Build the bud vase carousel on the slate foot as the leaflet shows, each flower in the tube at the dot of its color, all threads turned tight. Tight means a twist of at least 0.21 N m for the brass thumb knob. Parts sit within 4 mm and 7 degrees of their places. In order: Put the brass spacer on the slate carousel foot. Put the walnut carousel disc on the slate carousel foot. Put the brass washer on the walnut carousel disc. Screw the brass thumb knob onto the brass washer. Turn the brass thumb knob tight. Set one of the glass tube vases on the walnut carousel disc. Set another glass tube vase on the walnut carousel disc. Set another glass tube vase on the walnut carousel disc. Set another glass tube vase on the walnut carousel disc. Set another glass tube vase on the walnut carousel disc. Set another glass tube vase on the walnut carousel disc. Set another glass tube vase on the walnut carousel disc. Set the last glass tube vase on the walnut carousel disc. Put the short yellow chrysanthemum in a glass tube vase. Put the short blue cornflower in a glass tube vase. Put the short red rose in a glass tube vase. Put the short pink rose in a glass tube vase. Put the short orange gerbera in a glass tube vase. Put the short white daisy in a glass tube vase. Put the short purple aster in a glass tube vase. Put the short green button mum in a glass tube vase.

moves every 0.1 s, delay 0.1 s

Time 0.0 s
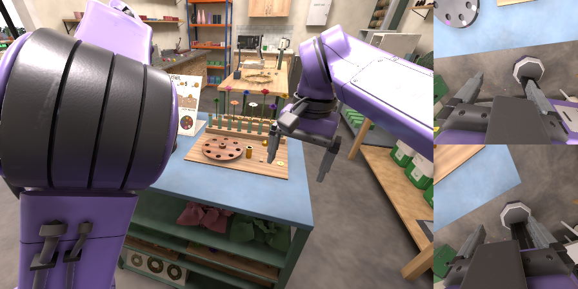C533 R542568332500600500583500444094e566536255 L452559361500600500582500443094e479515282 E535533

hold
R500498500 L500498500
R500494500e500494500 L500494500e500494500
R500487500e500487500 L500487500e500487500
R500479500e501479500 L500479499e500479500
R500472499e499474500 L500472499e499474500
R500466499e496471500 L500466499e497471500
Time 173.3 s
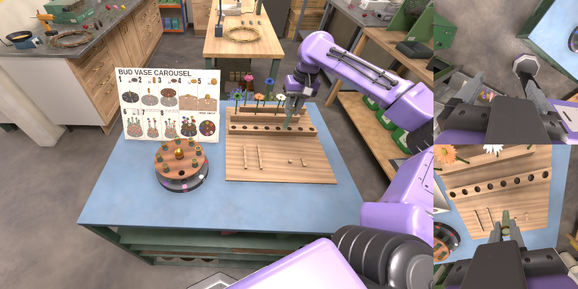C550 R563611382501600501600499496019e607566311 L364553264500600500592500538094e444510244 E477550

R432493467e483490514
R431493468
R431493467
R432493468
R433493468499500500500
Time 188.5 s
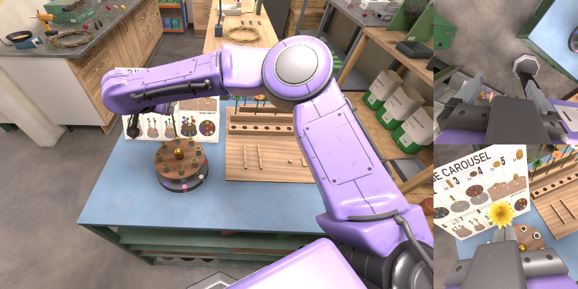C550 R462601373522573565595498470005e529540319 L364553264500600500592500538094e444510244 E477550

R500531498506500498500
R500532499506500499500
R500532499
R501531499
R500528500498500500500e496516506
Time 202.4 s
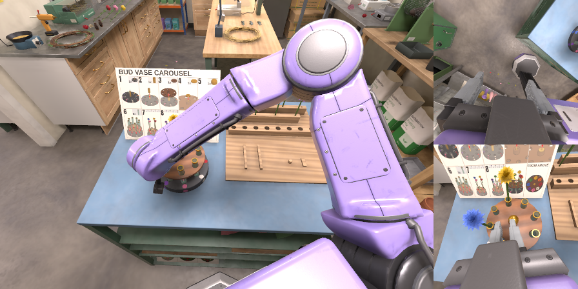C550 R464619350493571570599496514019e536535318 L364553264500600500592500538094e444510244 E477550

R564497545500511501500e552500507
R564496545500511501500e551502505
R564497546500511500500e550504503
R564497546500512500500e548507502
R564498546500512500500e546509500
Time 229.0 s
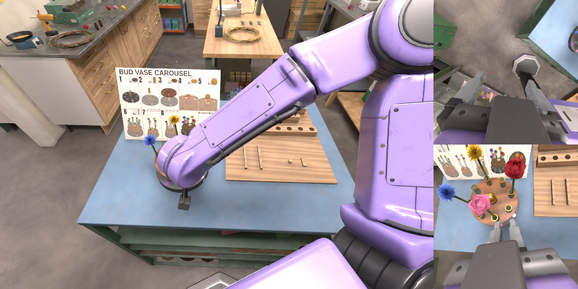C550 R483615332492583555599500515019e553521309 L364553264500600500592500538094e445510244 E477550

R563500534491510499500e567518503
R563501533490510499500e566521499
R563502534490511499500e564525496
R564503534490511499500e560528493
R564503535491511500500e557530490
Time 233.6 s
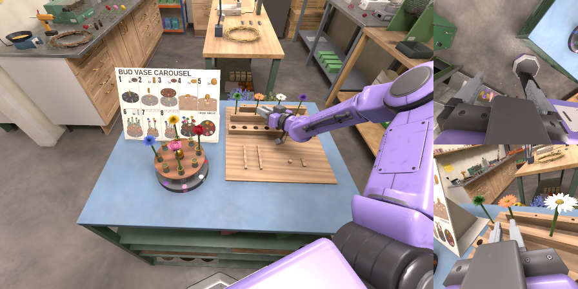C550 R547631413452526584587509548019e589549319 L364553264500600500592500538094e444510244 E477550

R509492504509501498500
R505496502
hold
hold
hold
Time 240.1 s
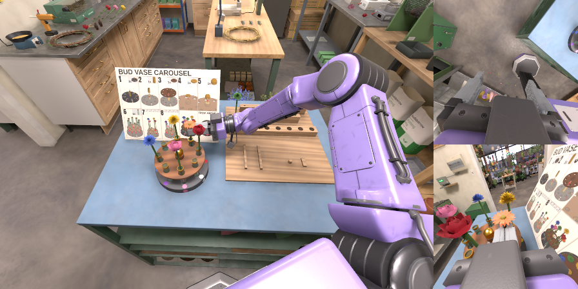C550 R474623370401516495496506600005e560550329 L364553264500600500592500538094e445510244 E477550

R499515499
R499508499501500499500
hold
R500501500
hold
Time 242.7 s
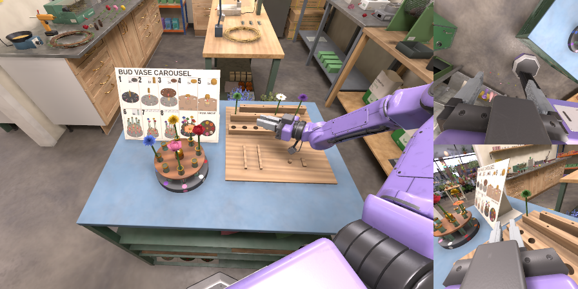C550 R542624388420518558559502581018e597544311 L364553264500600500592500538094e444510244 E477550

R567496552501526499500e507507499
R565499554501526499500
R561504552501525499500
R549511542501521500500
R535516529501516500500
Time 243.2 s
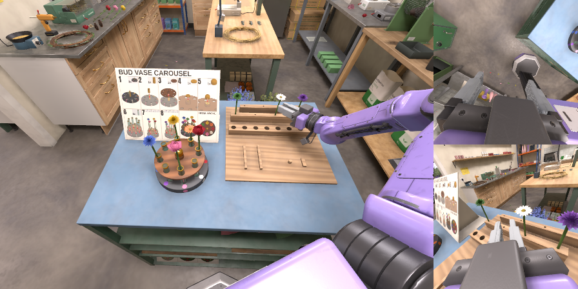C550 R567624408444518581582501557018e599548311 L364553264500600500592500538094e444510244 E477550

R520515517
R510509508500506499500
R504504503
hold
hold
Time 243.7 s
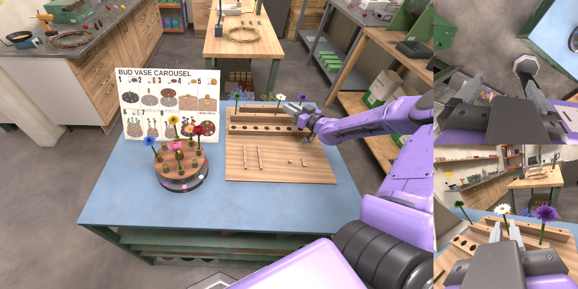C550 R574628414454518587588500547018e600553313 L364553264500600500592500538094e444510244 E477550

hold
hold
R493503513
R487505524
R483506531
R484506529
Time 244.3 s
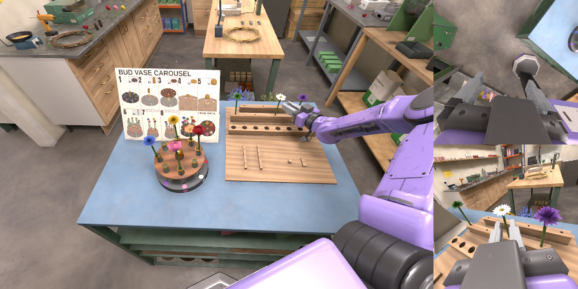C550 R572629417454518587588500547018e598555315 L364553264500600500592500538094e444510244 E477550

R488504520
hold
hold
R499500501500500501489
hold
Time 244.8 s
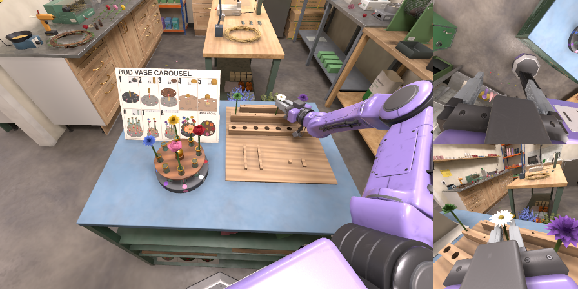C550 R568631424454518587588500547018e593558320 L364553264500600500592500538094e445510244 E477550

hold
R500500500
hold
hold
R501489500e505494494
R500477500
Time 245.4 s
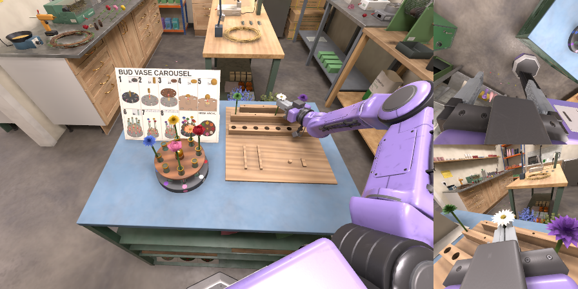C550 R568631424454517587588501547006e593559320 L364553264500600500592500538094e445510244 E477550

R500467500
R499462499501499499500
R495456494501495499500
R491450488501490499500
R481450475502483499500
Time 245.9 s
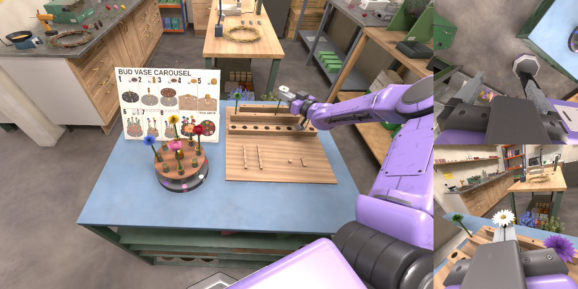C550 R568619424453517587588500548005e595551316 L364553264500600500592500538094e444510244 E477550

R471454462502479499500
R463464449502475499500e503469476
R457474441502474500500e504474476
R453484435503473500500e499476481
R451491433503473500500e486474489
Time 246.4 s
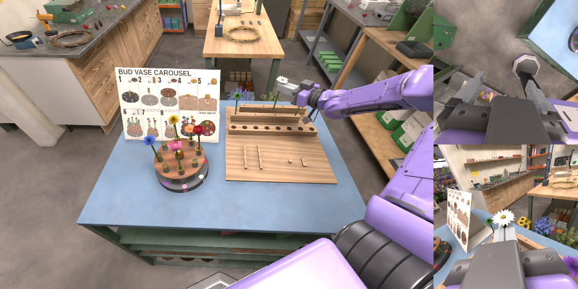C550 R557602410432516572572497569005e595538307 L364553264500600500592500538094e444510244 E477550

R450495432503474500500e480475494
R448497432503474500500e476477497
R446498434502474500500e477482499
R444498435502473501500e482487500
R442498438502473501500e487492501
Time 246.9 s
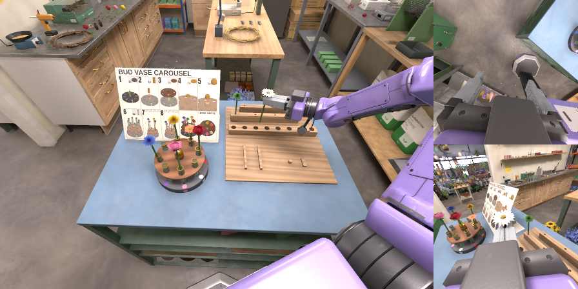C550 R538600384412514545545494589005e589528304 L364553264500600500592500538094e445510244 E477550

R440498441502473501500
R437498445503473501500
R435499448503473501500
R432498452502473502500
R431499454502474502500
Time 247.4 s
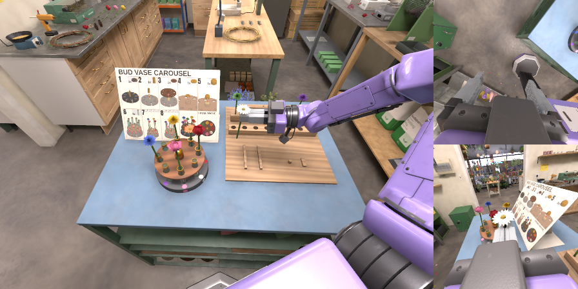C550 R514599362402512513512491599005e583526305 L364553264500600500592500538094e444510244 E477550

R430498457502474502500
R432499461502475502500
R443504468501479502500e470512522
R457509476500484501500e476514520
R474509485500490501500
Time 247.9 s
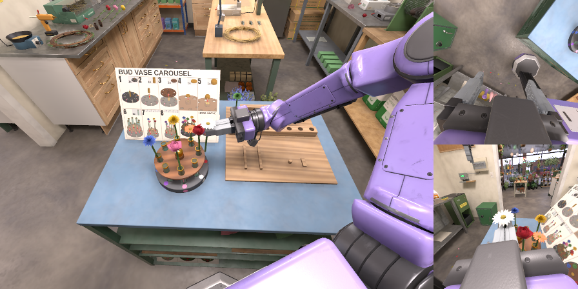C550 R489598346403510480479488597005e572528313 L364553264500600500592500538094e445510244 E477550

R487506492
R495503496
hold
hold
hold
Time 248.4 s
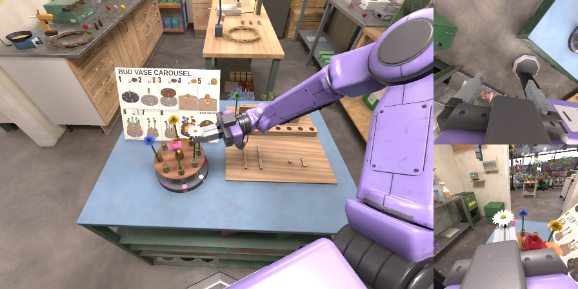C550 R482601342405509471470488595005e568531316 L364553264500600500592500538094e444510244 E477550

hold
hold
hold
R500507500500499500500
R499515500
R498524501
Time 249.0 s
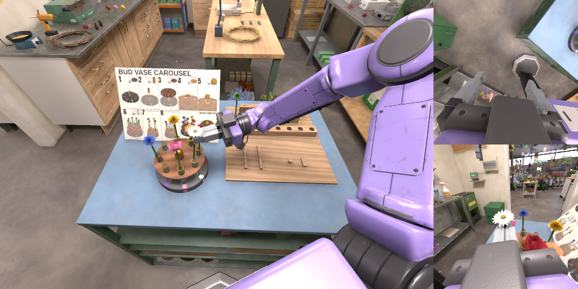C550 R482601342405509471470488595005e568531317 L364553264500600500592500538094e444510244 E477550

R498529501
R497532502500500499500
R497533502499500497500
R495535503497501495500
R494535503496501493500
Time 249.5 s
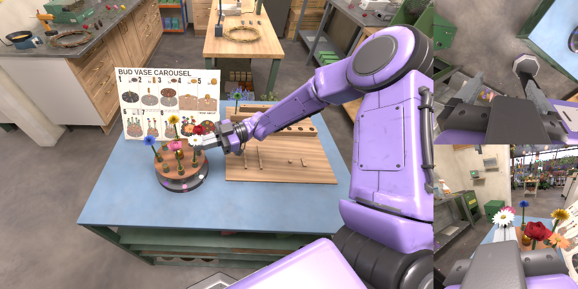C550 R481612342405510470469489595005e566538322 L364553264500600500592500538094e444510244 E477550

R494532503496501493500
R495528502
R497524501499500496500
R498521500499500496500
R499514500
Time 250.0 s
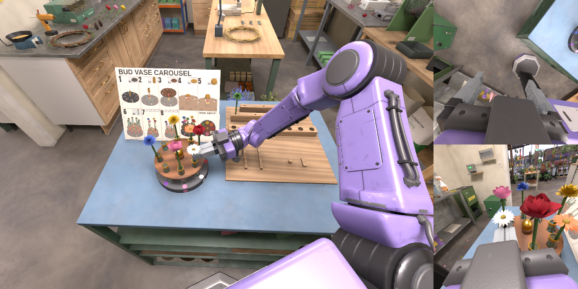C550 R479624343406516470469495595005e560544326 L364553264500600500592500538094e445510244 E477550

hold
R500503500
hold
hold
hold
R500500500500500500513
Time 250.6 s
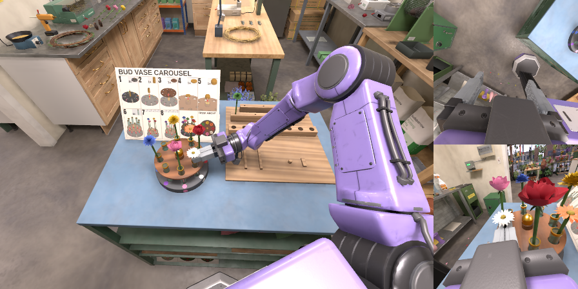C550 R479628343406518470469496595005e558545327 L364553264500600500592500538094e444510244 E477550

hold
hold
hold
R509499502
R524498507
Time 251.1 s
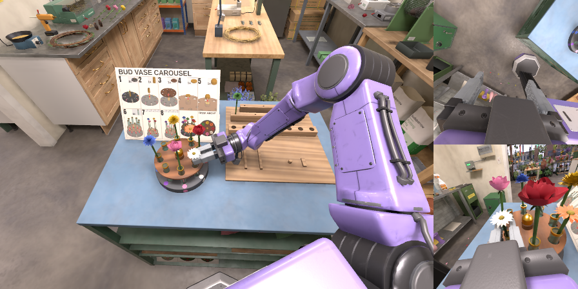C550 R479628343406518470469496595018e558545327 L364553264500600500592500538094e444510244 E477550

R539497514500503500500
R549497519500508500500e535496493
R551498522500515500500
R547498524500520500500
R542499526500523500500
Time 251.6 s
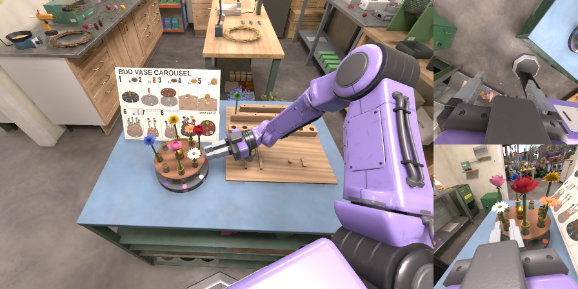C550 R492627349404518477476496597018e567544325 L364553264500600500592500538094e444510244 E477550

R537500527499525500500
R534501528499526501500
R533501528499526501500
R533501528500526500500
R533500528500526500500
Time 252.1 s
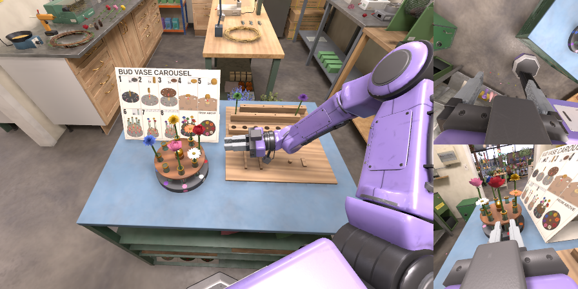C550 R507627359402518510509497600018e579542321 L364553264500600500592500538094e445510244 E477550

R532500528500526500500
R532501527500526500500
R533501527500526500500e519500489
R534501527500526500500
R535501527500527500500
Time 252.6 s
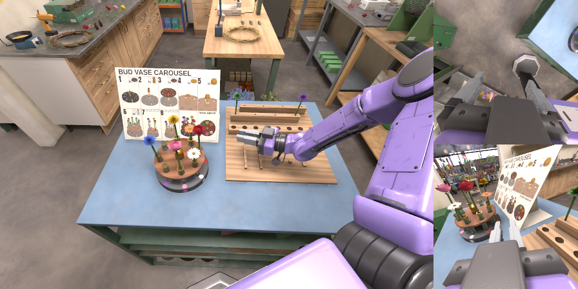C550 R520627370411518543543497590018e586541316 L364553264500600500592500538094e444510244 E477550

R535501527499527500500
R535500526499527501500
R535500526500526501500
R536501526500526500500
R536501525500526500500
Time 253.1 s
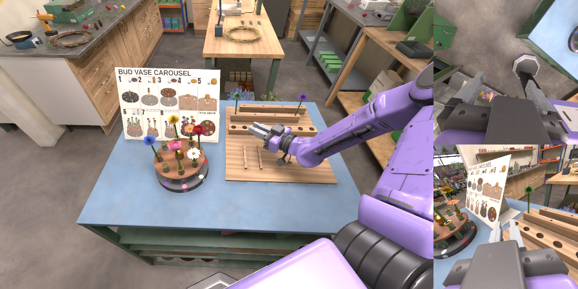C550 R534627381432518571572498570018e591541313 L364553264500600500592500538094e444510244 E477550

R536501525500526500500
R536500524500527501500
R537500524500527500500e499503503
R537501523500527500500
R537500523500526500500
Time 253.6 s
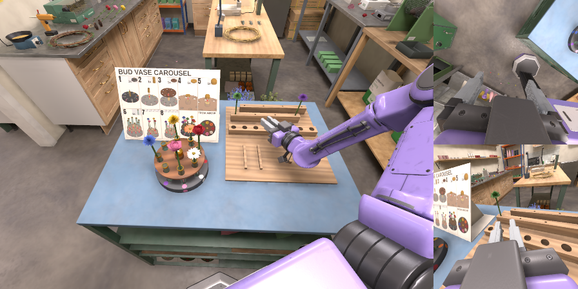C550 R548627391460517590591499540018e591542314 L364553264500600500592500538094e444510244 E477550

R537501523500526501500
R537500522500526501500
R537500522500527501500
R537500521500527500500
R537500520500527500500
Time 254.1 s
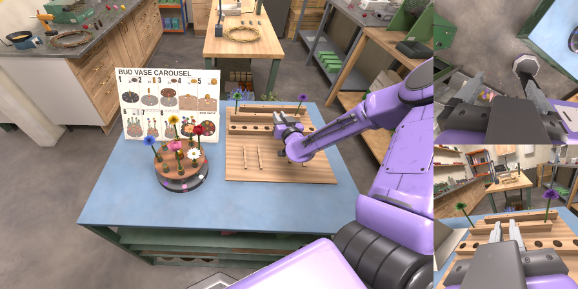C550 R562628400494517598600499506018e589543316 L364553264500600500592500538094e444510244 E477550

R537501520500526500500e490509510
R536501519500526501500e491510510
R536501519500526501500e490512511
R536500518500526501500e488512512
R532500516500524500500e488511511
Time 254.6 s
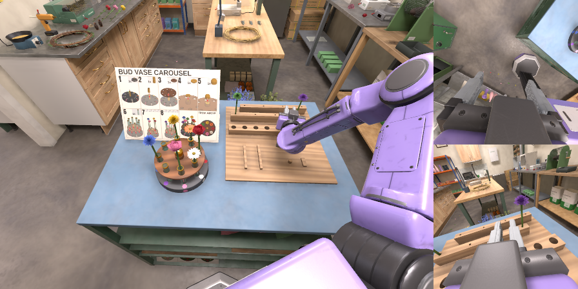C550 R577628408529517594596500471018e585547320 L364553264500600500592500538094e444510244 E477550

R526500513500520500500
R517500508500514500500
R510500505
hold
hold
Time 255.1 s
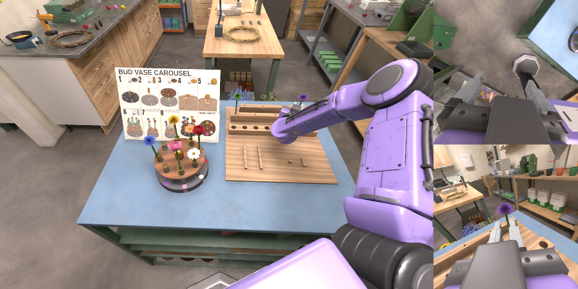C550 R586628413551517584585500448018e581550324 L364553264500600500592500538094e445510244 E477550

hold
R500500500
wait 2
R507502511
R514504522
R518506528
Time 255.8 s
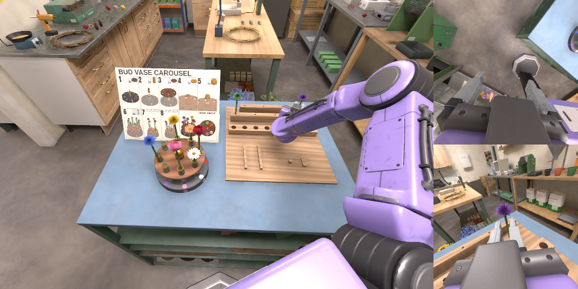C550 R588628415552517584585500447018e581551324 L364553264500600500592500538094e445510244 E477550

R518506527
R512505519
hold
hold
R501499501500500501488
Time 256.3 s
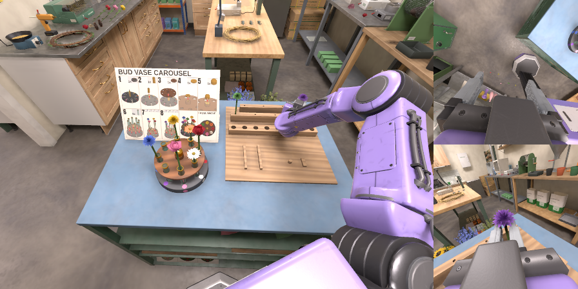C550 R593630423552517584585500447018e581557326 L364553264500600500592500538094e444510244 E477550

hold
hold
R500500500
hold
hold
hold
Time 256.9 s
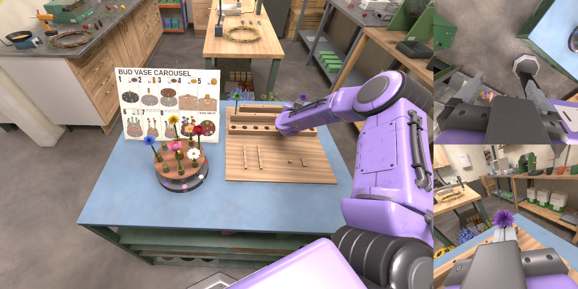C550 R593630424552517584585501447005e582557326 L364553264500600500592500538094e444510244 E477550

hold
R500489500
R500478500
R500468500
R499463499
R495456498500498499500e513475483
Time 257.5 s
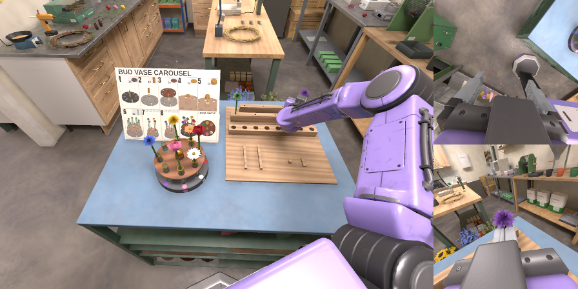C550 R593624424552518584585501447005e583553324 L364553264500600500592500538094e444510244 E477550

R489450497500495499500
R476447494500492499500
R462446490500490500500
R448451486500488500500
R439456483500487500500
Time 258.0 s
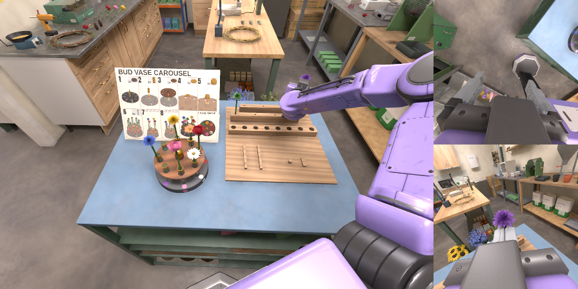C550 R585604422544517588589500455005e587542316 L364553264500600500592500538094e444510244 E477550

R434463482500487499500e493473483
R431469481500487499500e490477487
R429474480499487499500e487480490
R427476479500486499500
R427477477500486500500
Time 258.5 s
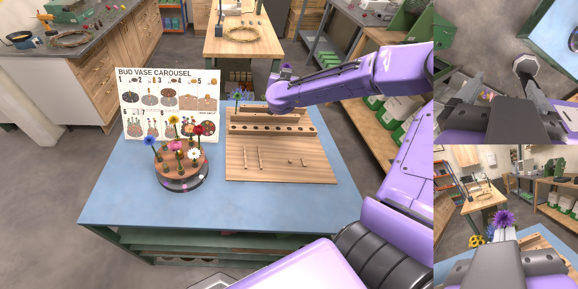C550 R559591414528518594596499471005e584531310 L364553264500600500592500538094e444510244 E477550

R428478475500486500500
R429478472500486500500
R430479470499487499500e483485491
R431480467499487499500e484486491
R432480465500486499500
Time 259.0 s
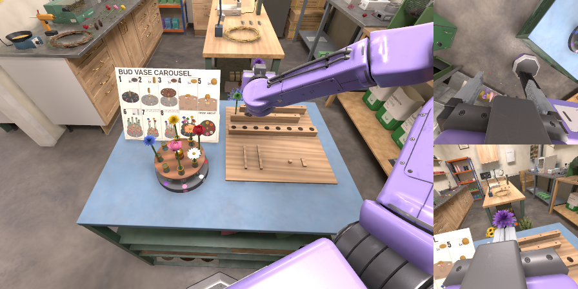C550 R531582404511518598599498489005e577524306 L364553264500600500592500538094e445510244 E477550

R434480462500486500500
R435480459500486500500
R437479456500486500500
R439480453500486499500e486487487
R441480451500486499500
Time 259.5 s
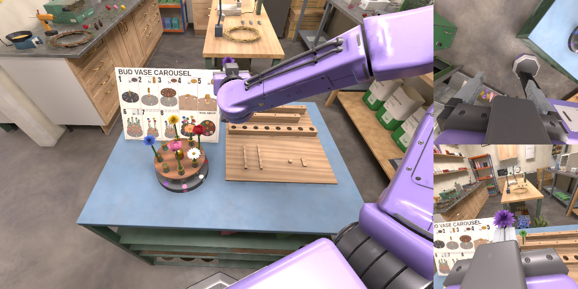C550 R505574388493518598600498508005e571518302 L364553264500600500592500538094e445510244 E477550

R442481449500487499500
R443482448500487500500e493496496
R444482447499487500500e498503506
R444482447499486500500e496504507
R445482448500486500500e488499501
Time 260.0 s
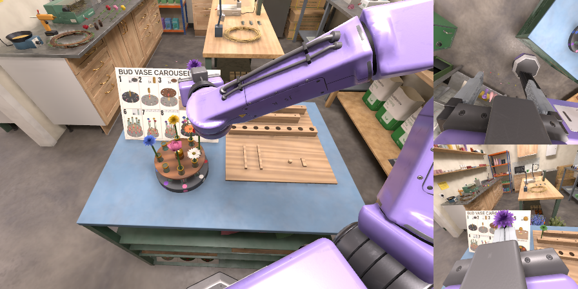C550 R482567368476518595597497525005e566515299 L364553264500600500592500538094e445510244 E477550

R445486447500486499500e480495496
R445493447500486499500
R448511450500486499500
R455532457500487500500
R468552470500489500500
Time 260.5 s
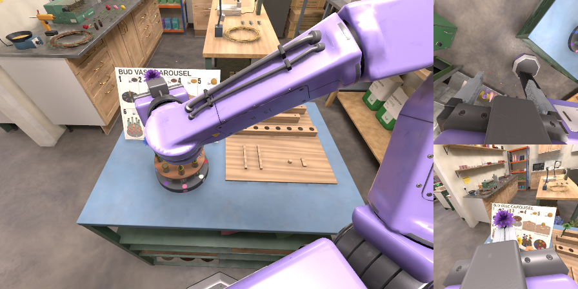C550 R461564348459518589590496543005e559513298 L364553264500600500592500538094e445510244 E477550

R480565482500491500500
R490572491500493500500e455518518
R495572495500494500500
R498562497e458519512
R499549497500497500500e465516506
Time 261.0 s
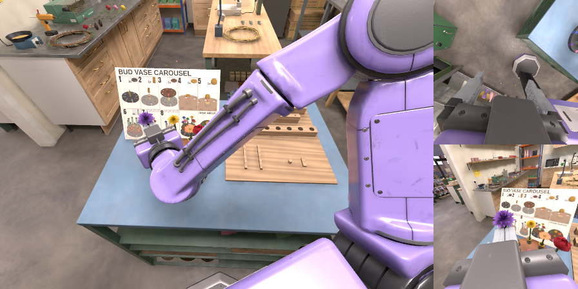C550 R454590341450518584585496552005e541518302 L364553264500600500592500538094e445510244 E477550

R500531498500498500500e477510502
R501517499
R501507500
hold
hold
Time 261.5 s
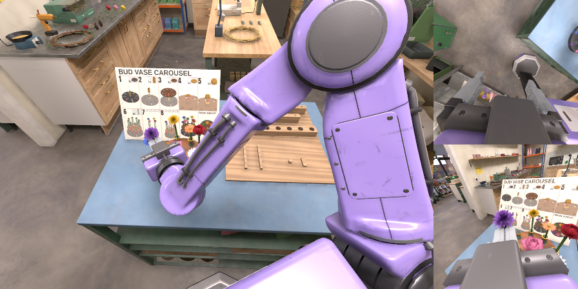C550 R454600341448518583584496554005e531522304 L364553264500600500592500538094e445510244 E477550

hold
hold
R500507499501500499500
R500515498502500499500
R499524496504499498500
R498528495505499498500
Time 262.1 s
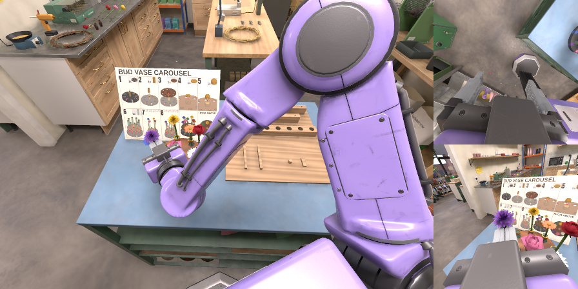C550 R454603341448518583584495554005e529523304 L364553264500600500592500538094e444510244 E477550

R498532496505500498500
R499533497
R501535500500500500500e478526510
R502535502498500501500e488529520
R502533503497500501500e494528521
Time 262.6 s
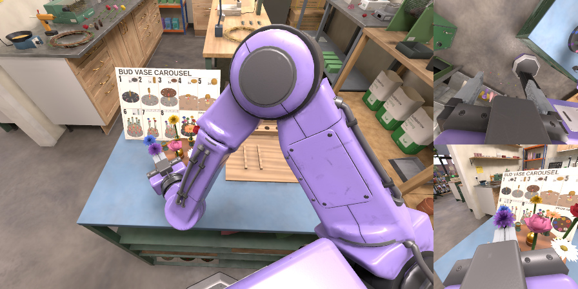C550 R454615340448515584584491554005e517530304 L364553264500600500592500538094e445510244 E477550

R502529503496500501500e494524515
R501525502497500501500e494519510
R500521501497500501500
R500515500
hold
